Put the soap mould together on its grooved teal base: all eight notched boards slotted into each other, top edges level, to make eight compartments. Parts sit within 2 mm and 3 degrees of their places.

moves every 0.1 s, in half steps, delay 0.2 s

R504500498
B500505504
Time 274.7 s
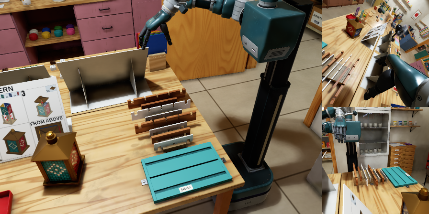C541 R494632503501600500403501475096t515488623i521606624m504606625r487607622l472604602e517609589

B501516513
B501531525
B501544535
R504498488 B501553542
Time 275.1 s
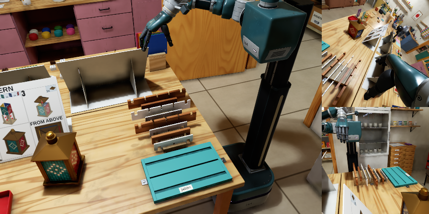C541 R495632497501600499404501473096t515488623i521606624m504606625r487607622l472604602e516609584

B502556544
B502552541
B501543534
B500530524
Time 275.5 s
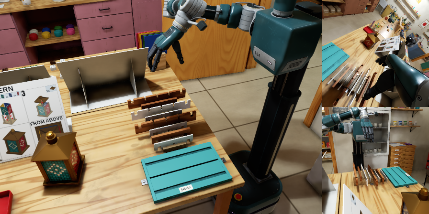C541 R506632457501600500408501461096t515488623i521606624m504606625r487607622l472604602e515609550

B500514512
hold
hold
hold
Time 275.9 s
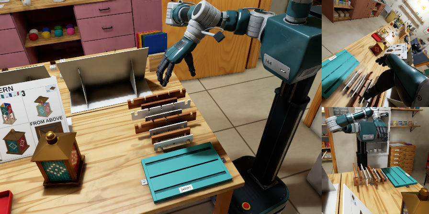C541 R514631439501600501411501455096t515488623i521606624m504606625r487607622l472604602e518609529

hold
hold
hold
hold
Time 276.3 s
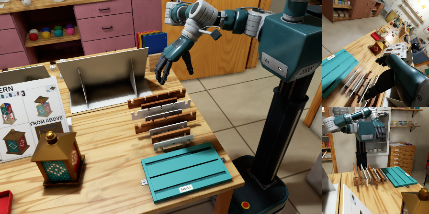C541 R512632442501600500410501456096t515488623i521606624m504606625r487607622l472604602e517609530

hold
hold
hold
hold
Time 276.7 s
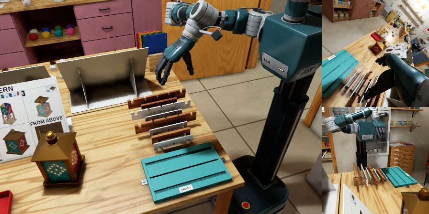C541 R513632441501600500410501456096t515488623i521606624m504606625r487607622l472604602e517609530

Ri501500500r500487501l500497502
Ri502500500m501500500r500460494l502476507
Ri502500500m502500500r502440468l506444494
Rm502500500r503451451l507441464
Rr502478455l504465454
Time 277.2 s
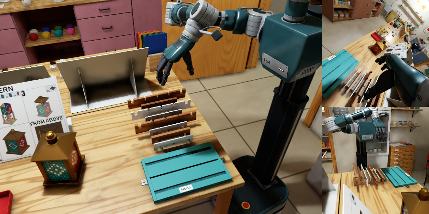C541 R513632441501600500410501456096t515488623i523605624m505606625r487575619l473587609e517609530

Rr501496477l501493469
Rl500501487
Rr500500498
hold
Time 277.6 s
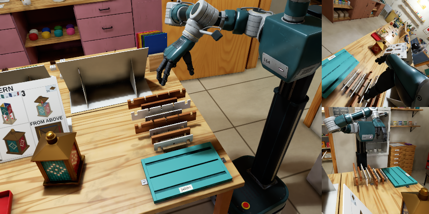C541 R513632441501600500410501456096t515488623i523606624m506606625r490540568l478539564e517609530

R506502500498502496500r500501499
R508506500496504492500
R510510502494506488500e502500512
R514512504492508482500e502500522
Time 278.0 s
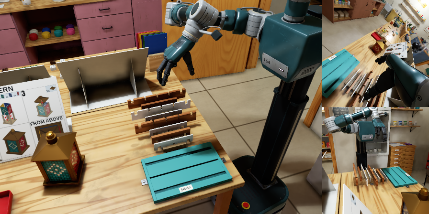C541 R513632441503600499410502457096t515488623i523606624m506606625r490540567l478539560e517609530

R520514504490510476500e502504526
R524518504489514470500e504504524
R526518506487520466500e503508528
R528516509485524460500e505506536
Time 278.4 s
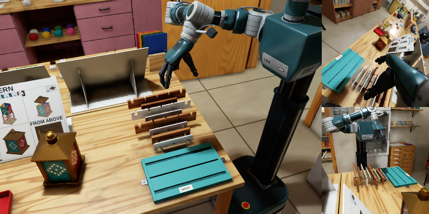C541 R517635442518598492408514462096t515488623i523606624m506606625r490541566l479539560e518609533

R532514509483526454500e507506540
R536512509483530448500e509506544
R538506509483536442500e511506546
R538498509483542436500e513508548
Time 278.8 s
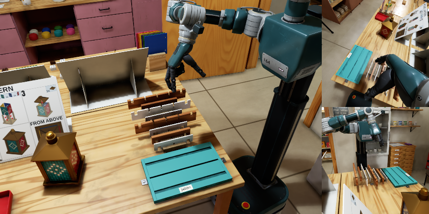C541 R523638443544586475411539476096t515488623i523606624m506606625r490541566l479539560e519610540

R536488507483546430500e515510550
R534478503483550426500e517510550
R530468499486552420500e517512546
R526454494486552414500e517512542
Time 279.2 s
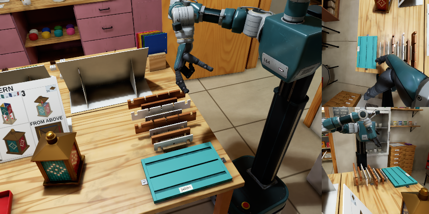C541 R532636444566552446436576495096t515488623i523606624m506606625r490541566l479539560e522612550

R520440486484554408500e519510544
R510426478482554404500e517508536
R501412472482550400500e513506528
R489402464480548394500e508508516
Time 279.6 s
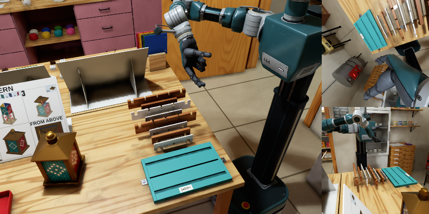C541 R535623441555502417495600499096t515488623i523606624m506606625r490541566l479539560e525614560

R479398458478546392500e502510504
R469402457478542394500
R461414461482538398500e494504488
R455430463484534400500e490502480
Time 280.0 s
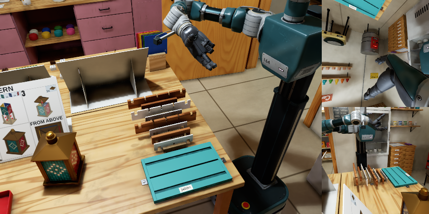C541 R529601433506462408563573474096t515488623i523606624m506606625r490541566l478539560e527614563

R453448467488532402500e488508478
R451470471492530402500e488510476
R453492473496530402500e488506478
R454512477500528404500e489508472
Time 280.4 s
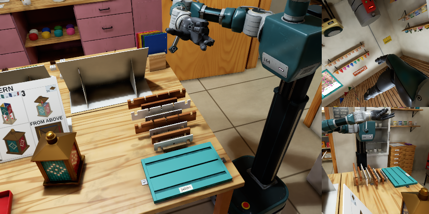C541 R516588426454469417585510449096t515488623i523606624m506606625r490541566l479539560e525614559

R462534481504528406500
R472548487508528408500
R482560492510528412500e492500480
R490566500514528416500e494494482
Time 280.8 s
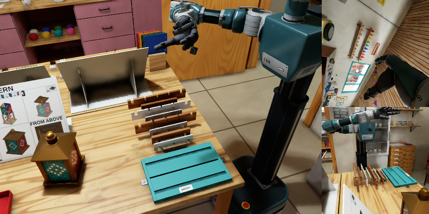C541 R505594422430514430559456432096t515488623i523606624m506606625r490541566l479539560e522615553

R496570508517530422500e494498482
R502572514519530428500e494500482
R506570522519530432500e498496488
R507564530521532438500
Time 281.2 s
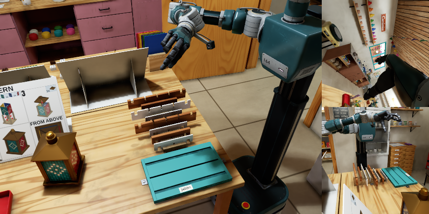C541 R503611424440562449509442419096t515488623i523606624m506606625r490541566l479539560e521615549

R509556536523532446500
R509546538521532452500
R509542540521530456500
R509534540521528462500
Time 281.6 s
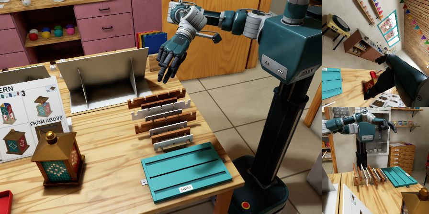C541 R505626432465589472466460415096t515488623i523606624m506606625r490541566l479539560e520614546

R509528540519526468500
R511522536516524474500
R511518532514520478500
R510512526512516482500
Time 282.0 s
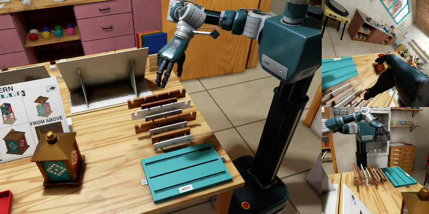C541 R507634442487599490441484421096t515488623i523606624m506606625r490541566l478539560e520612546

R508508520510512486500
R508504512508508490500
R506502506
R504500502502502498500
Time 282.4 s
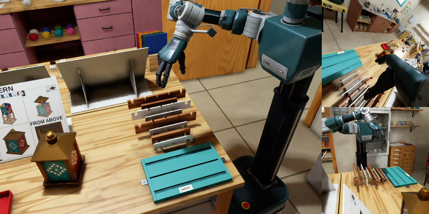C541 R509636448499600499431498428096t515488623i523606624m506606625r490541566l478539560e521611546

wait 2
R504500498
hold
R502504504500496500500t500505501i500492501m500495500e502500512
R498512514500488502500t500510501i500486501m500489500e507504530
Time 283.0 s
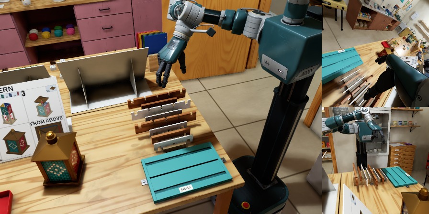C541 R509637448500600500430500429096t515488623i523606624m506606625r490541566l479539560e520611546

R491520528500478502500t500511501i500486500m500488500
R487532542500470500500t500513500i501489500m500488500
R483534548500464500500t500512500i501488500m500488500
R483538548500462500500t500512500i500487500m500488500
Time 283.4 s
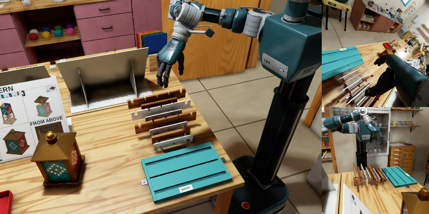C541 R508639452500600500437500423082t515497624i523592625m506596625r490541566l479539560e522612551

R483538548500462502500t500513500i500488500m500488500
R481538548500462502500t500511500i500488500m500488500
R481538550500462500500t500510500i500488500m500488500
R481538550500462500500t500509500i500493500m500488500
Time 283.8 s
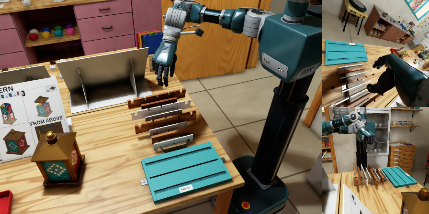C541 R504648462500600500460500408051t515513624i524576625m506581625r490541566l479539560e527618564

R483538550500462502500t500510500i500495500m500493500
R483538548500462502500t500509500i500497500m500495500
R483540548502462502500t500504500m500496500
R481542548502462500500i500498500m500498500
